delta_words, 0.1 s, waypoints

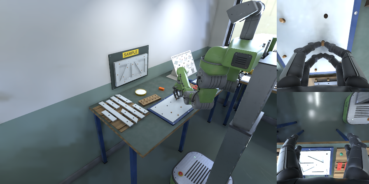R 913 680 1309, 0 100 0, -73 0 -68, 126, tips 18 -74 147, 18 74 147, -18 74 147, -18 -74 147. L 369 766 1196, 0 100 0, -59 0 80, 6, tips 18 10 147, 18 -12 147, -18 -5 146, -18 7 146. Base. Camera 809, 0 51 86, 100 0 0

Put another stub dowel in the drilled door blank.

R near 1 tipaway 0i500500500 L down 2 tipaway 0 close 6t500495498i500508497m500505498r500495498 B500500500
